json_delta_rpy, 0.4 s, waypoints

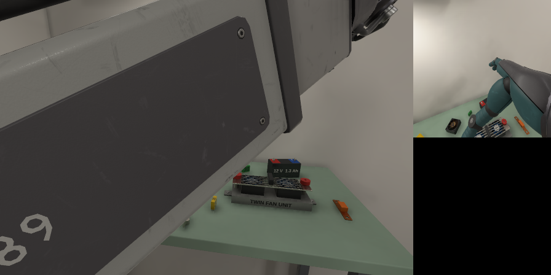R 649 -241 1172, 57 55 -61, 80 -55 25, 93, tips 15 -37 105, 21 130 99, 4 132 103, -13 133 100, -32 124 77. Base. Camera 138 -223 1157, 92 27 -27, 29 -96 2

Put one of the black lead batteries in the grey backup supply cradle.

{"arm": {"position": {"x": 1.0, "y": 0.5, "z": -0.4}, "thumb": {"thumb_x": -0.8, "thumb_y": -0.4, "thumb_z": 0.4}, "index": {"index_x": -0.1, "index_y": 0.2, "index_z": -0.1}, "middle": {"middle_x": 0.1, "middle_y": 0.0, "middle_z": -0.1}, "ring": {"ring_x": 0.1, "ring_y": 0.2, "ring_z": -0.1}, "little": {"little_x": 0.0, "little_y": 0.2, "little_z": -0.1}}, "base": {"forward": -34.2, "left": 20.2, "turn_left": 0.0}}
